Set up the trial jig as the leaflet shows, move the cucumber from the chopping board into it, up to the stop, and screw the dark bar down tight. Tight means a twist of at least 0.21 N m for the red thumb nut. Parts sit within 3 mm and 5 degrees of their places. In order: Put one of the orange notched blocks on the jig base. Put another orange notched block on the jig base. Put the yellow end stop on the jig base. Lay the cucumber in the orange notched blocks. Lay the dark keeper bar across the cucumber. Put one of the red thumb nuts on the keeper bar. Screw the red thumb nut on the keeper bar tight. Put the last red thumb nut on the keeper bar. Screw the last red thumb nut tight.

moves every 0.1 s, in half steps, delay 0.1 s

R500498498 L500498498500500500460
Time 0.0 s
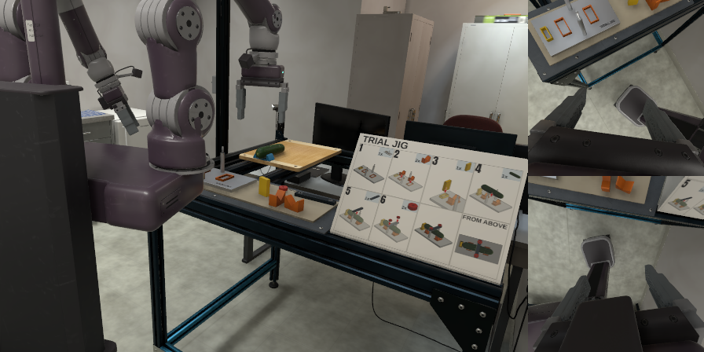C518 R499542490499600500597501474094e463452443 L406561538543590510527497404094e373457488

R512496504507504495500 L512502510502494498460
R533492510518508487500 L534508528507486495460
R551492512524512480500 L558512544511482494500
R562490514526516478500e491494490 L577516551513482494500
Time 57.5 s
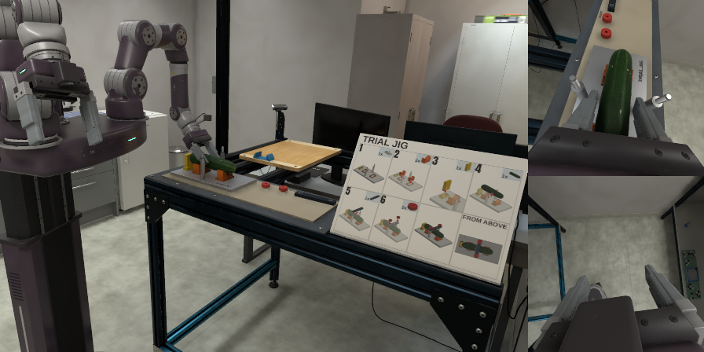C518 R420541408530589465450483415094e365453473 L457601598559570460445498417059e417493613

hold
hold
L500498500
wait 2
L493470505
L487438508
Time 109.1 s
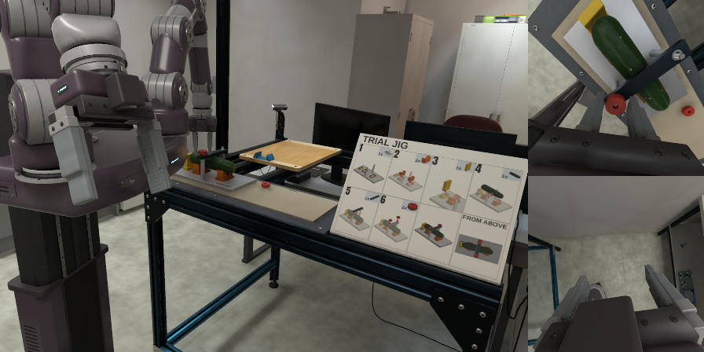C518 R463540352530589465450483415094e409453417 L448591587501600500600499508038e443471557

L499498496500492500500
L500498498500456500500
L500498498500418500500
L500500498500400500500
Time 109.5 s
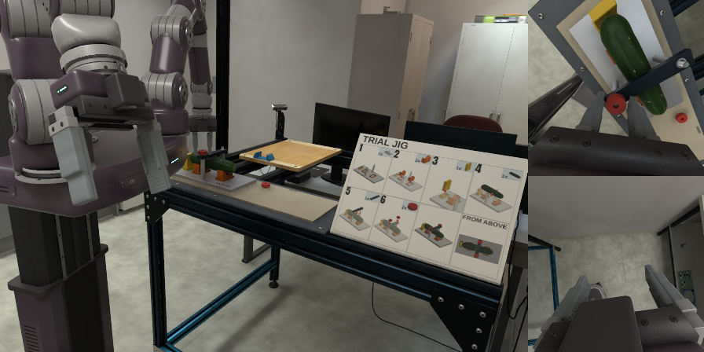C518 R463540352530589465450483415094e409453417 L448590587501600500598499522038e443471557

L500500498500396500500
L500498498498396500500
L500498498498396500500
L500498498500396500500
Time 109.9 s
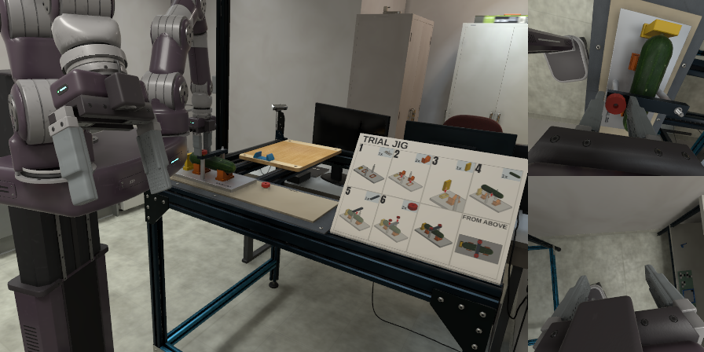C518 R463540352530589465450483415094e409453417 L448590587501600500547500588038e443471557

L500498498500396500500
L500498498500396500500
L500498498500398500500
L500498498500398500500
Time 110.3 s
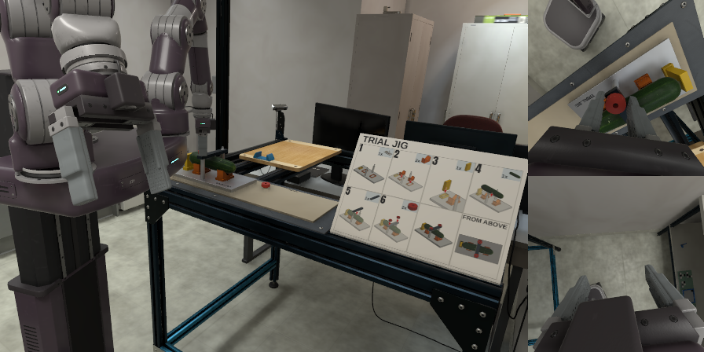C518 R463540352530589465450483415094e409453417 L448590587500600501471499596038e444471557

L500498498500396500500
L500500500500396498500
L500500498500396498500
L498498498498396500500
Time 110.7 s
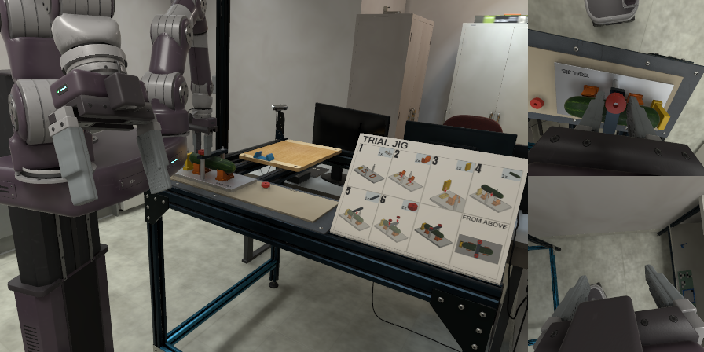C518 R463540352530589465450483415094e409453417 L448591587500600501417499556038e444471557

L500498498498398500500
L500498498500396500500
L500498498500396500500
L500498498500398498500
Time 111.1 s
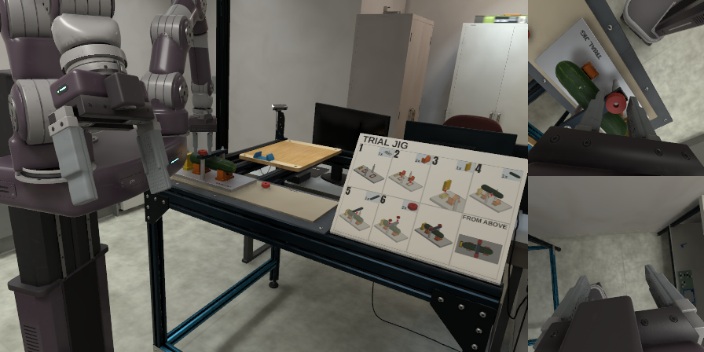C518 R463540352530589465450483415094e409453417 L448590587499600500404499471038e444471557

L500498498500396498500
L500498498500396500500
L500498498500398500500
L500500498500398500500
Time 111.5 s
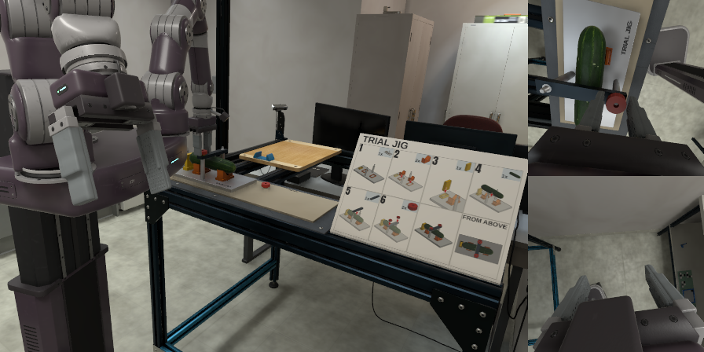C518 R463540352530589465450483415094e409453417 L448590587500600500444500417038e444471557

L500498500500396500500
L500498498500396500500
L500498498500404500500
L500498498500440500500
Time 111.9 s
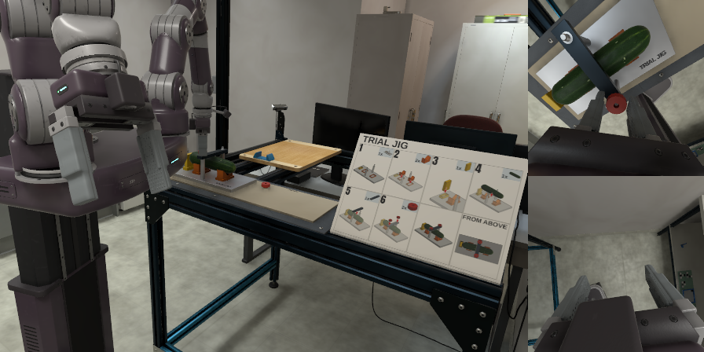C518 R463540352530589465450483415094e409453417 L448591587500600500528500404038e444471557

hold
hold
hold
L500500498500500500482
hold
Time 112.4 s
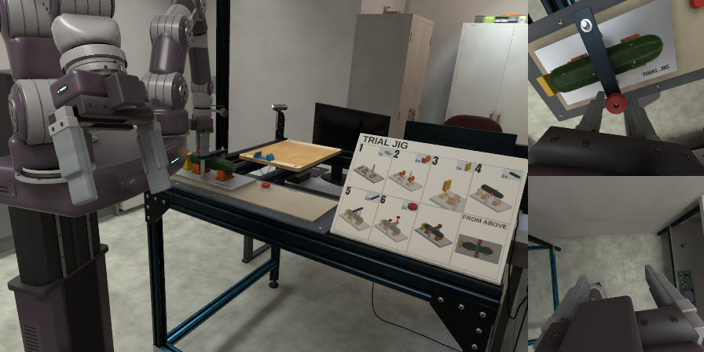C518 R463540352530589465450483415094e409453417 L448590587500600499544500410038e444471557

hold
hold
L500498500502524500500
L500498500502564498500
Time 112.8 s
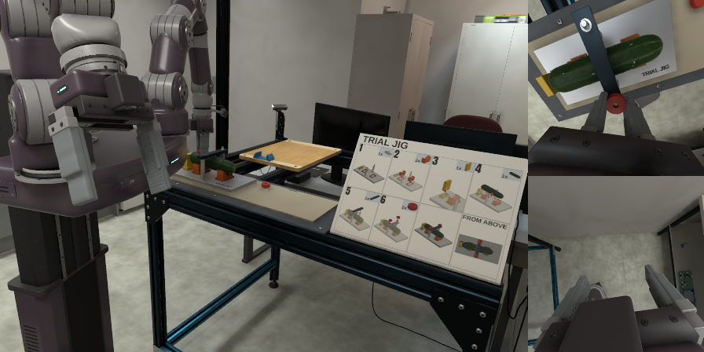C518 R463540352530589465450483415094e409453417 L448591587500600499544499410030e444471557

L500498500500592498500
L500498500500600500500
L500498500500602500500
L500498500500604500500
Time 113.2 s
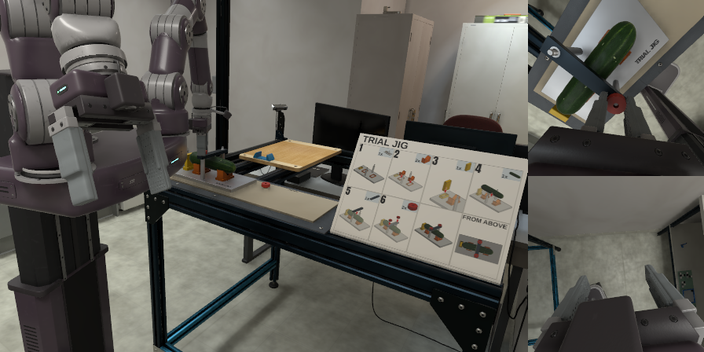C518 R463540352530589465450483415094e409453417 L448591587500600499486499401030e443471557

L500498500500602500500
Re500502500 L500498498500602500500e501496506
L500498498500602500500
L500498498500602500500
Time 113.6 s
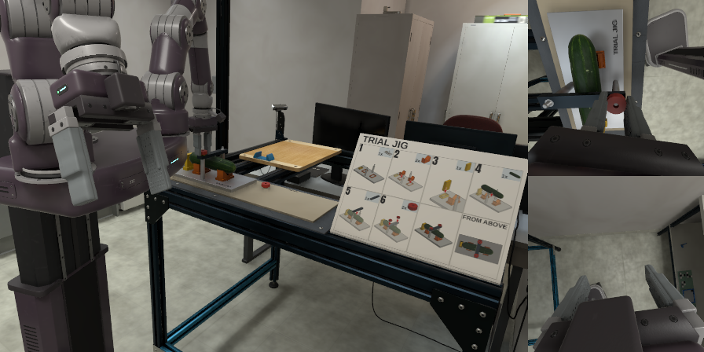C518 R463540352530589465450483415094e409453417 L448591587500600499421499439030e444471557

L500498498500602500500
L500498498500602500500
L500498498500602498500
L500498498500602498500
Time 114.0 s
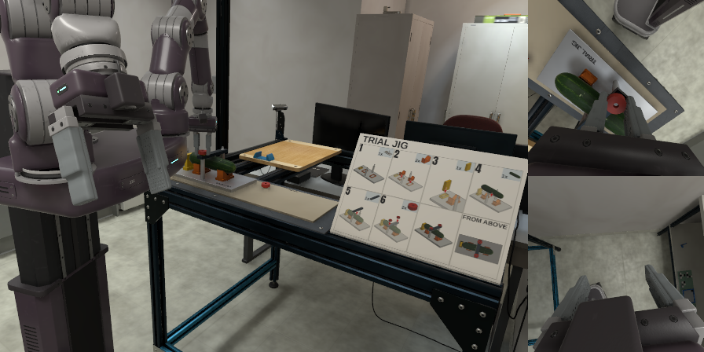C518 R463540352530589465450483415094e409453417 L448591587499600499400499502030e444471557

L500498498500602500500
L500498498500602500500
L500498500500602500500
L500498500500602500500
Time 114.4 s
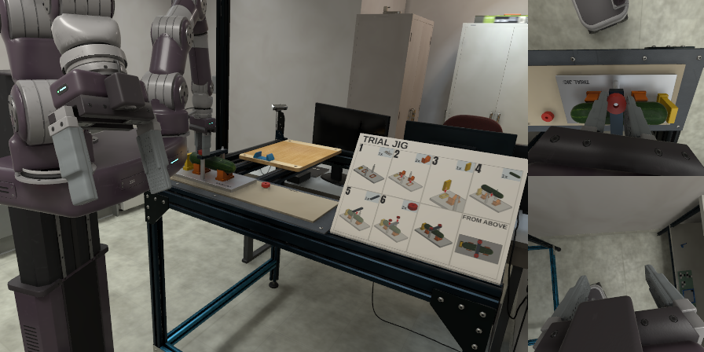C518 R463540352530589465450483415094e409453417 L448591587500600499437500577030e444471557

L498498500500602500500
L500498500500602500500
L500498500500602500500
L500498500500602500500
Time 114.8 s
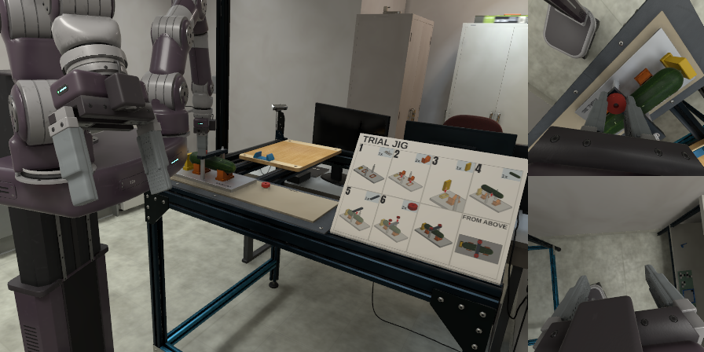C518 R464540352530589465450483415094e409453417 L448591587499600500508501600030e444471557

L498498500500582500500
L500498500500540500500
L500498498
L500498498500502500500
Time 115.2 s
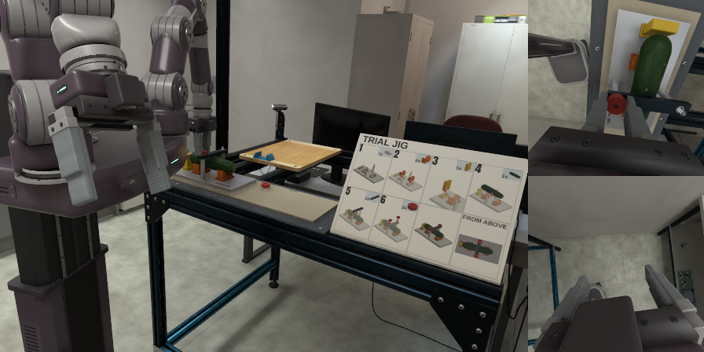C518 R463540352530589465450483415094e409453417 L448591587499600500559501581029e444471557

hold
hold
L500498498500522500500
L500498498500540500500
L500498498500530500500
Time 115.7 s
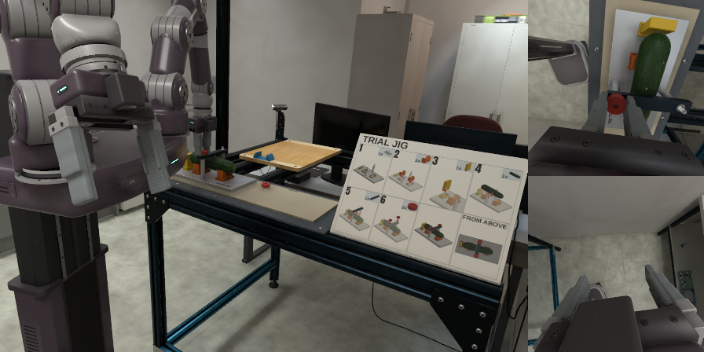C518 R463540352530589465450483415094e409453417 L448591587499600500564501577029e444471557

hold
hold
L500498498500502500513
hold
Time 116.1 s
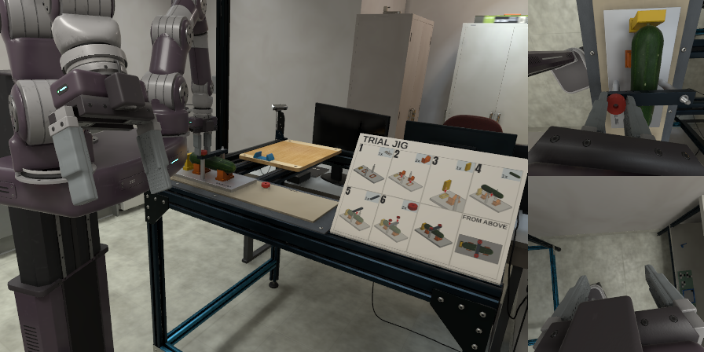C518 R463540352530589465450483415094e409453417 L448591587499600500573501568029e444471557

hold
hold
hold
hold
L504468499500496500508
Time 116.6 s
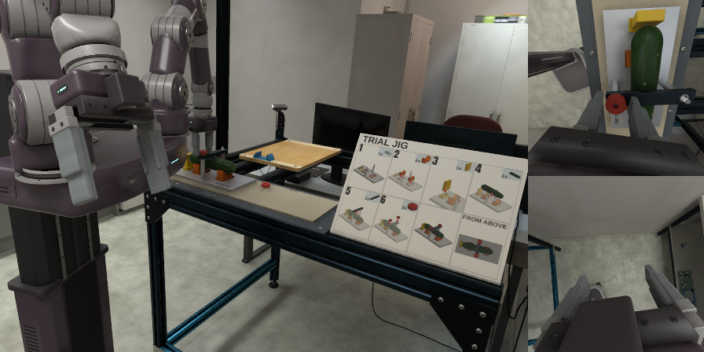C518 R463540352530589465450483415094e409453417 L448591587499600499573501568042e444471557

L510440500500490500500
L526442502500478500500
L546460506500468500500
L561480508500464500500
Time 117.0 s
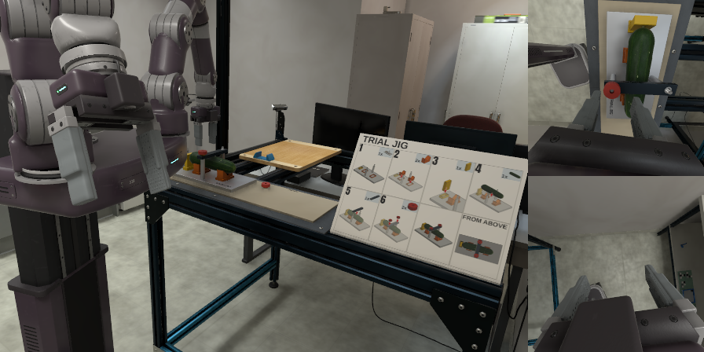C518 R463540352530589465450483415094e409453417 L451582587499600500567501574050e444466551

L570496508500464498500
L574508504500464498500
L579516499498464500500
L582522495498466500500
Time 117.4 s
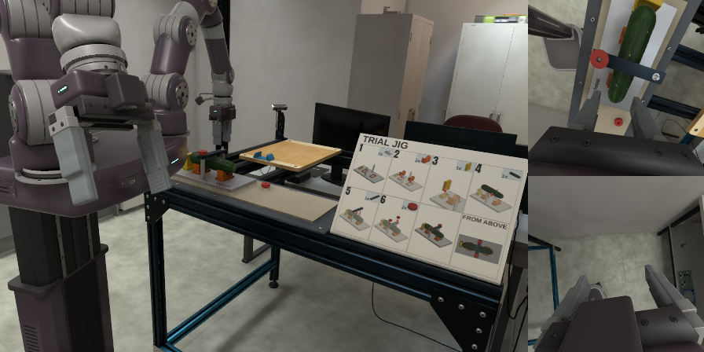C518 R463540352530589465450483415094e409453417 L465580589499600500545500589050e452467551

L583526491500464498500
L584532486502464498500
L584536482500464498500
L583540477500464498500
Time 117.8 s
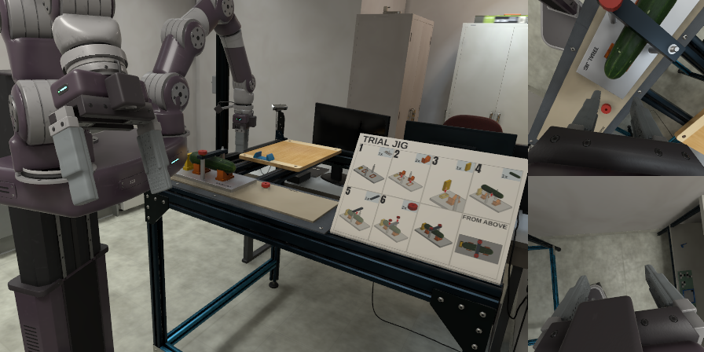C518 R463540352530589465450483415094e409453417 L486587587498600500516500599050e463472553

L577544474500464498500
L570548471500464498500
L561548474501466496500
L542542481501472496500
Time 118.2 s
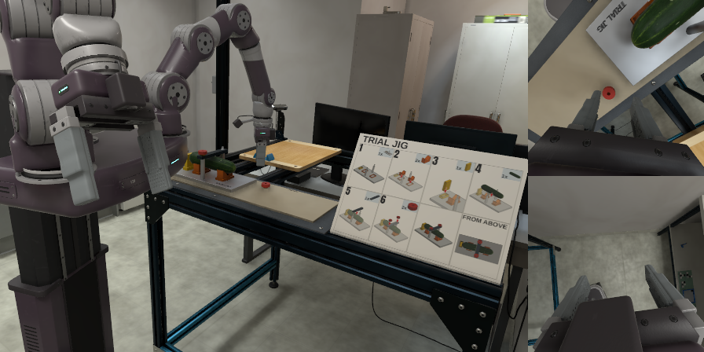C518 R464540352530589465450483415094e409453417 L500596583498600500493500600050e476481553

L522534488500480498500
L509518493500488498500
hold
hold
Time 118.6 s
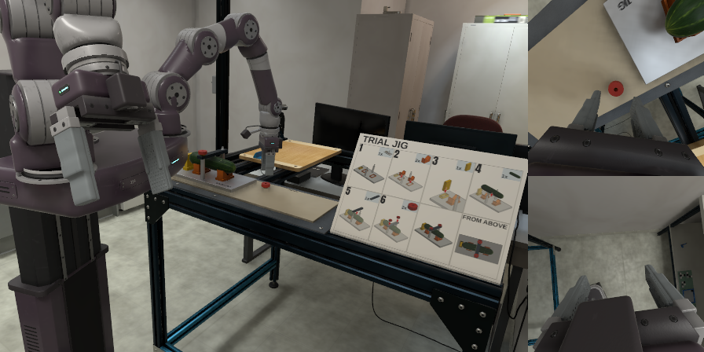C518 R464540352530589465450483415094e409453417 L507603580499600500477500597050e481487554

hold
hold
hold
L496518497
L495538495
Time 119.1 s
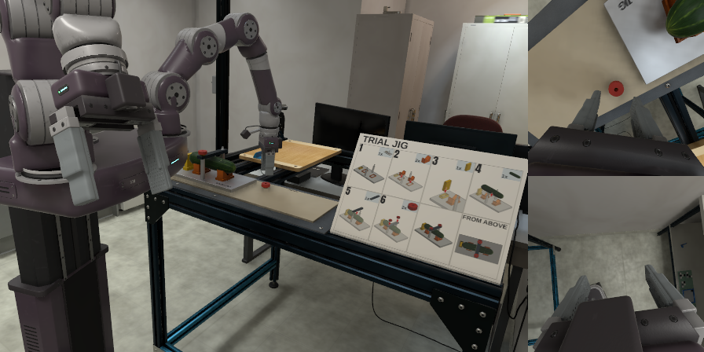C518 R464540352530589465450483415094e409453417 L507603580500600500477500597050e481487554

L494546497
L496540499
L496536497
L498530498
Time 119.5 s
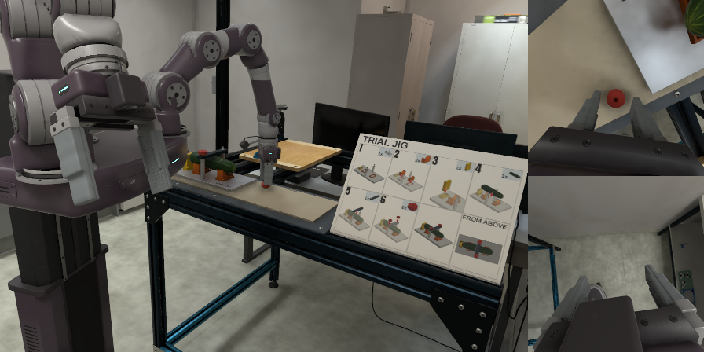C518 R464540352530589465450483415094e409453417 L506613580500600499477500597050e483494557

L498516498
hold
hold
hold
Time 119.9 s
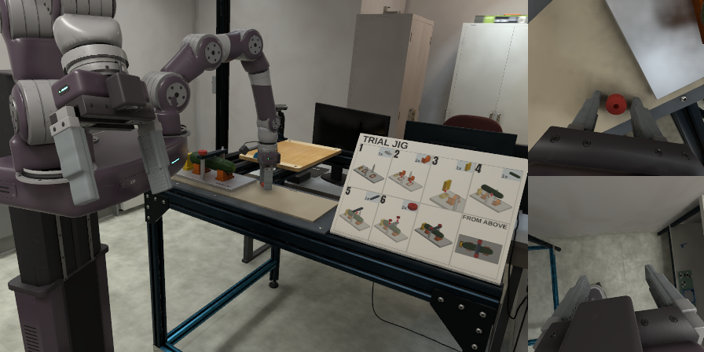C518 R464540352530589465450483415094e409453417 L506617580500600500477500597050e485497558

hold
hold
L498496500
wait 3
L500498498
L500498498500500500460
L500498498500500500460
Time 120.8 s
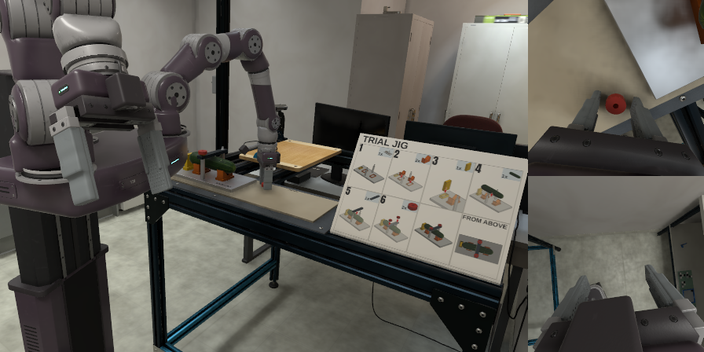C518 R464540352530589465450483415094e409453417 L506616580500600500477500597050e484497558

L500498498500500500460
L498498498500500500490
L498492500500500500490
L496462501500494498490
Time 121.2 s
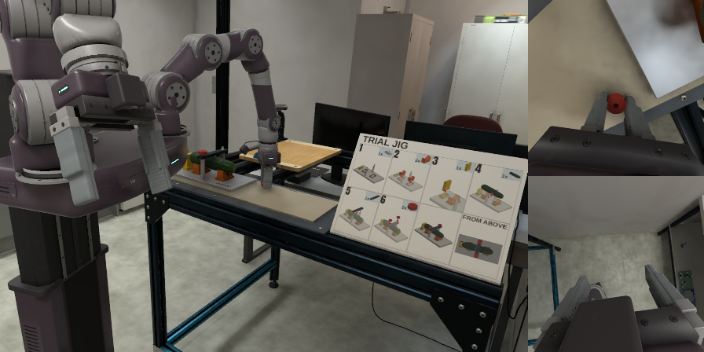C518 R464540352530589465450483415094e409453417 L506616580500600500477500597030e485497558

L493432507503484494500
L487428516504476490500
L484440524504470487500
L481452529507466485500
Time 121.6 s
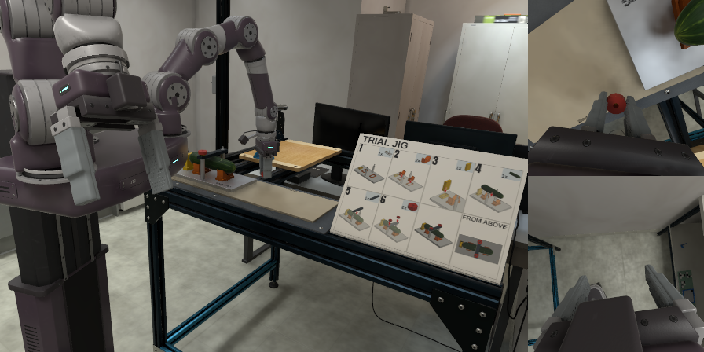C518 R464540352530589464450483415094e409453417 L506607581503600501469500595030e479487555

L480458533509466483500
L478462535511466486500
L474466532510464488500
L472468532510464488500
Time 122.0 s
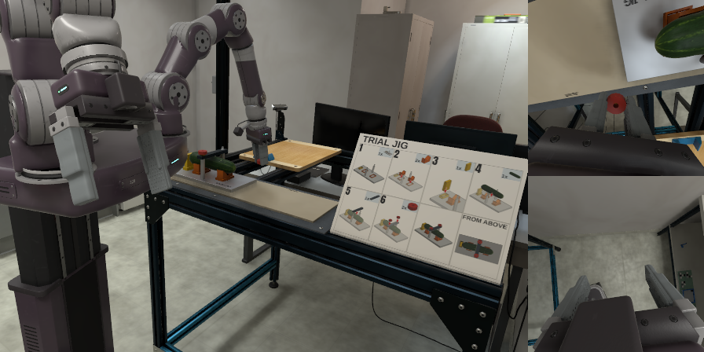C518 R464540352530589465450483415094e409453417 L502597588514599509447500585030e471480554

L470470534510464489500
L468472535507464493500
L468474533507464495500
L464478531504462499500
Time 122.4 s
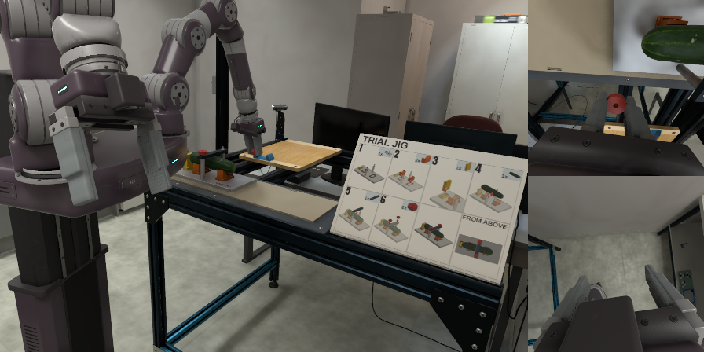C518 R464540352530589465450483415094e409453417 L495590596518596521423501564030e465475554

L463478530500462500500
L461480530496462501500
L461480528493462503500
L460482524491462503500
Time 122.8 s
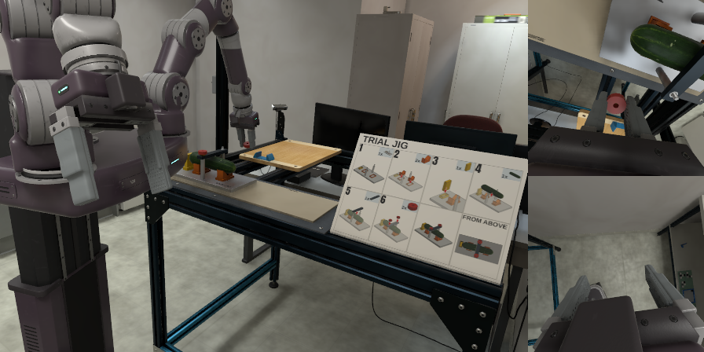C518 R464540352530589465450483415094e409453417 L487585603512596526408501540030e461472554

L460484524489464504500
L462488522485464504500
L462488520483464503500
L463490516484466501500
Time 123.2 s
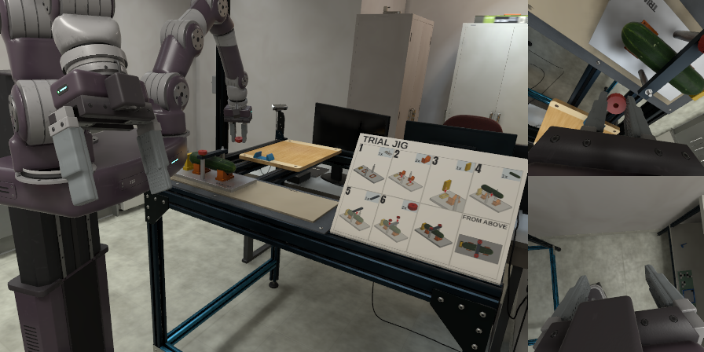C518 R464540352530589465450483415094e409453417 L478582609503598520401501513030e458473557

L465490514484468499500
L465494512482468499500
L470496511482468499500
L477502506486472498500
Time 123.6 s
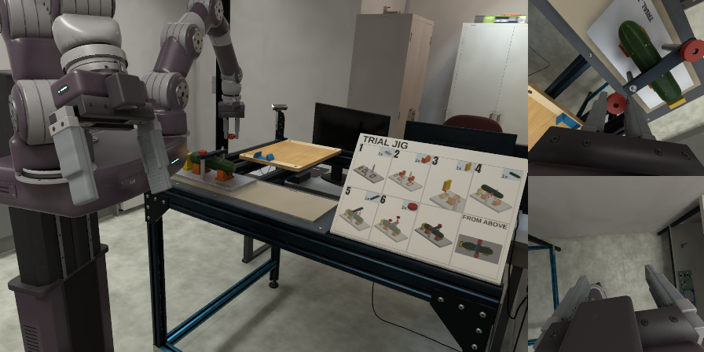C518 R464540352530589465450483415094e409453417 L472580612500600509400501490030e454475561

L485504504492480499500
L494502501496488499500
L498500498
hold
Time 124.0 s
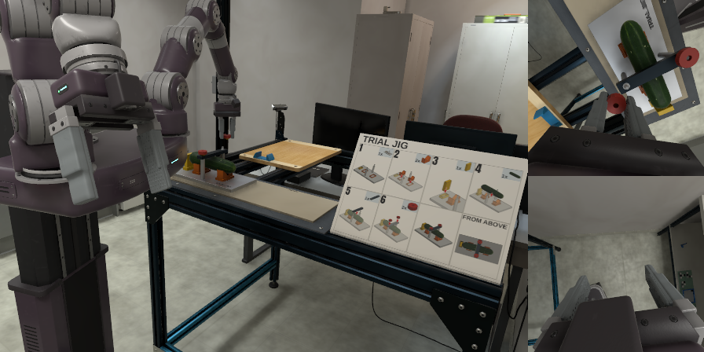C518 R463540352530589465450483415094e409453417 L467581614500600499404500471030e452478565

hold
hold
hold
L489510482
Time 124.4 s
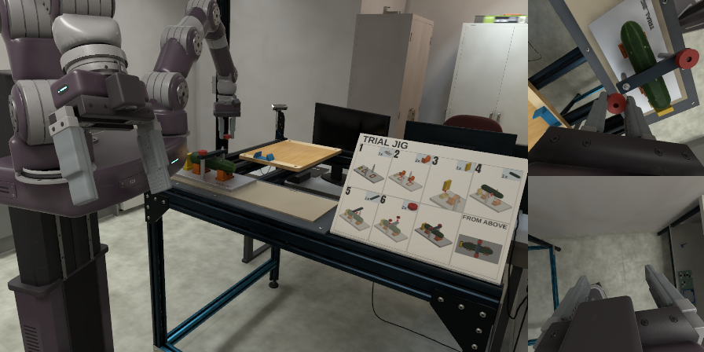C518 R463540352530589465450483415094e409453417 L467581614500600499404500471030e452478565

L479520468
L482524473
L490524484
L495522493
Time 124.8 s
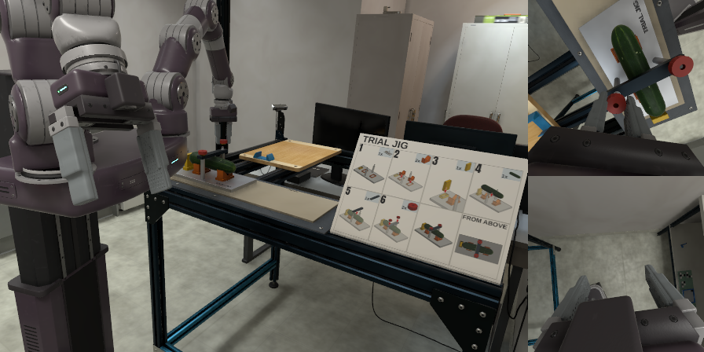C518 R463540352530589465450483415094e409453417 L464586609501600499404500471030e451477564

L498520498
L500512498
hold
L499500496502500500500
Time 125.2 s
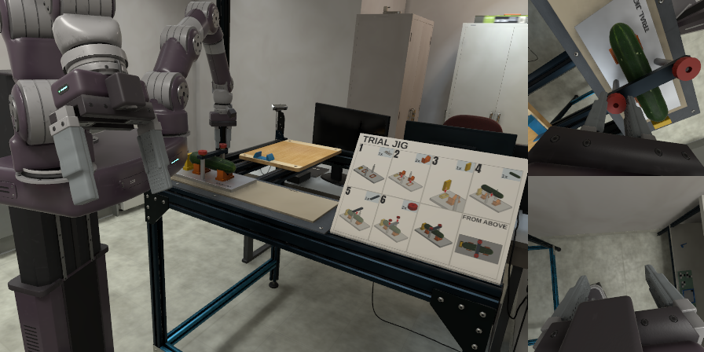C518 R464540352530589465450483415094e409453417 L464589609500600499404500471030e452479566

hold
hold
L499500496500544500500
L498500498500586502500
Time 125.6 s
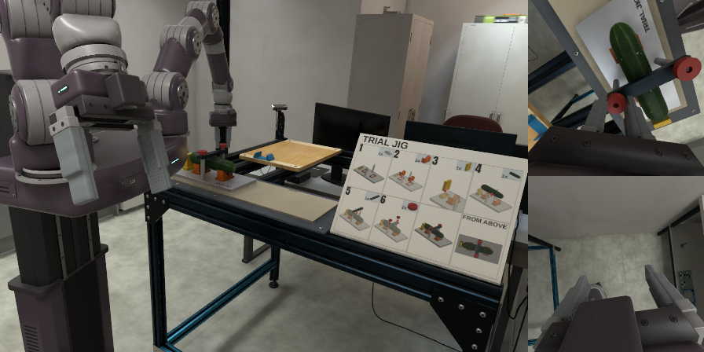C518 R464540352530589465450483415094e409453417 L464589609500600500403500475030e452479566

L498500498500602502500
L498500498502604500500
L498500498502602500500
L498498498502602502500
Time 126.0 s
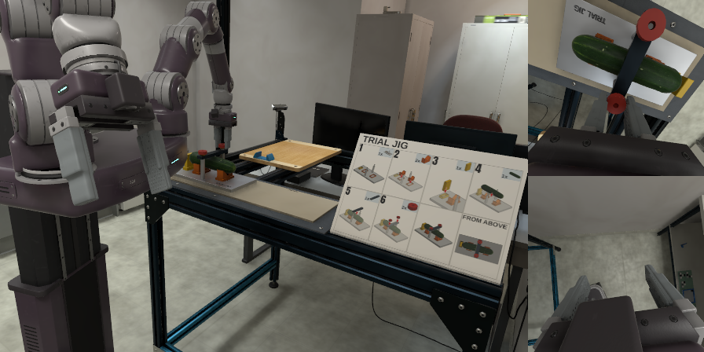C518 R464540352530589465450483415094e409453417 L464589609500600500408500540030e452479566

L498498498502602502500
L498498498502602502500
L498498498502602502500
L498498498502602500500
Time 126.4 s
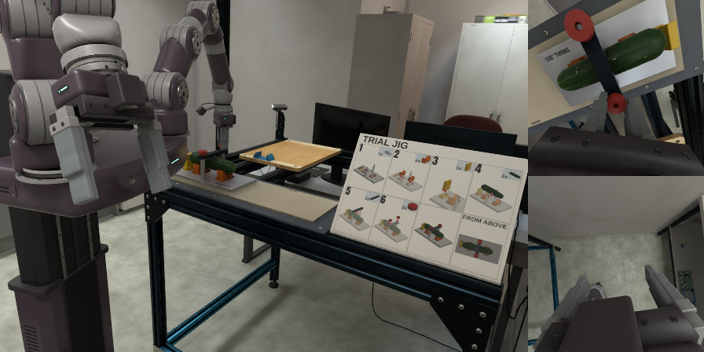C518 R464540352530589465450483415094e409453417 L464589609500600500462500592030e452479566

L498498498502602500500
L498498498504602501500
L498498498504602501500
L498498498502602500500
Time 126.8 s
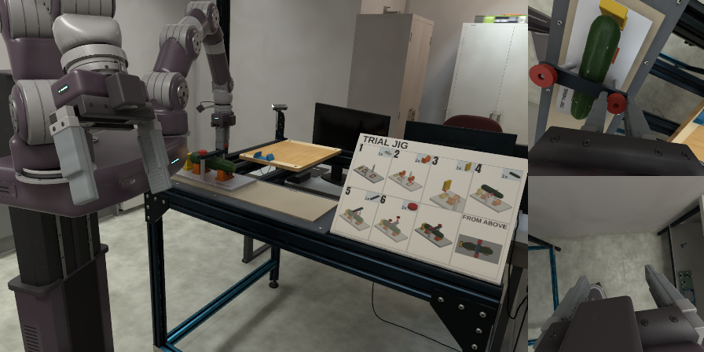C518 R464540352530589465450483415094e409453417 L464589609500600500537500593030e452479565

L498498498502600500500
L500498498502600500500
Re500502500 L500498498502602500500e501494506
L500498498502594500510
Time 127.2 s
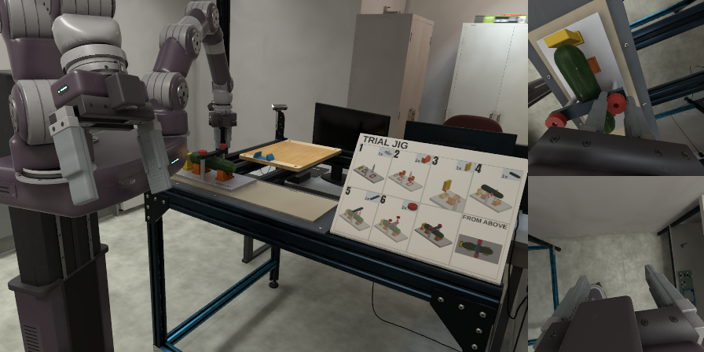C518 R463540352530589465450483415094e409453417 L464589609500600501595500533030e452479565

L498498498502560500508
L498498498500514498500
L500498498500456498500
L500498498500412500500
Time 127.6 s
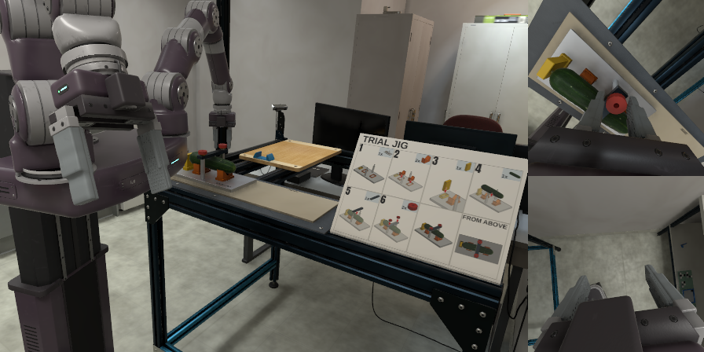C518 R464540352530589465450483415094e409453417 L464589609501600501600499504038e452479566

L500498498500394500500
L500498498500390500500
L500498498498390500500
L498498498498390500500
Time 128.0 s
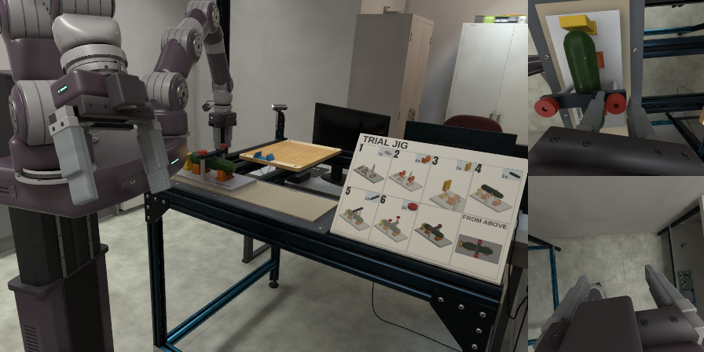C518 R463540352530589465450483415094e409453417 L464589609500600502575499566038e452479566

L498498498500390500500
L501498496500390500500
L501498496500390500500
L498498498498390500500
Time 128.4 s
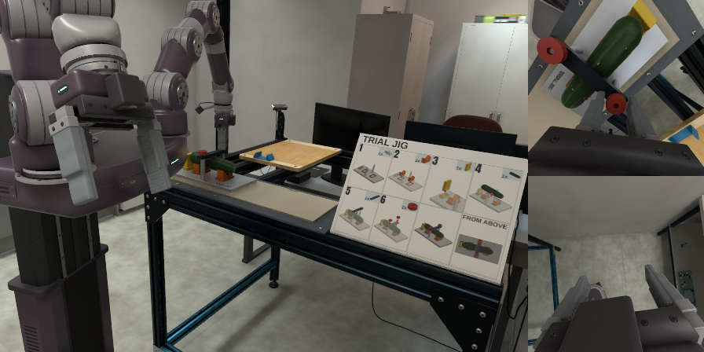C518 R463540352530589465450483415094e409453417 L464589609499600501492499600038e452479566

L498498498498392498500
L500498498500390498500
L500498498500390500500
L501498496498390500500
